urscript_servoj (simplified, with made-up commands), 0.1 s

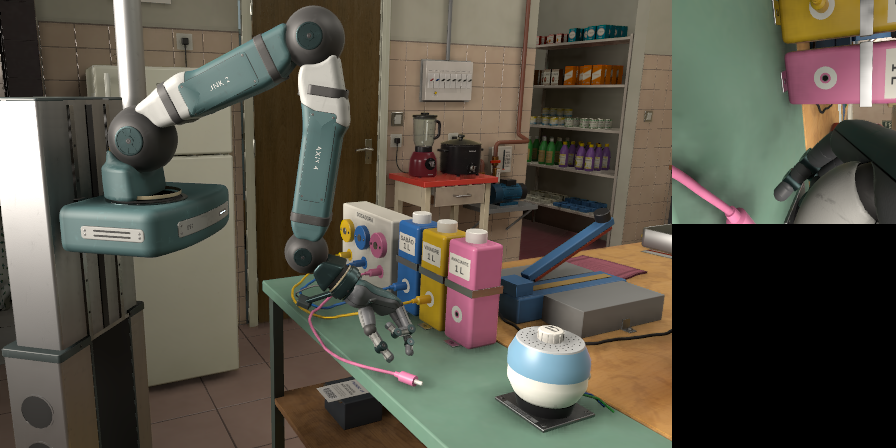R joints -6 55 133 -61 -54, 511 26 50, 46 -44 -77, 69 72 0, 16, tips 15 25 124, 15 69 126, 6 44 74. Torso joints 787. Base. Camera 605 -914 488, -21 95 -22, 98 22 1
servoj([-0.0993, 0.9559, 2.3273, -1.0572, -0.9449])
rq_move(212)
set_thumb([0.015, 0.025, 0.124])
set_index([0.015, 0.069, 0.126])
set_middle([0.006, 0.044, 0.074])
set_torso([0.787])
set_base([0.000, 0.000, 0.0000])

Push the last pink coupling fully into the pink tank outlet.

servoj([-0.0911, 0.9730, 2.3077, -1.0544, -0.9446])
set_thumb([0.016, 0.024, 0.124])
set_index([0.015, 0.069, 0.125])
set_base([0.000, 0.000, 0.0001])
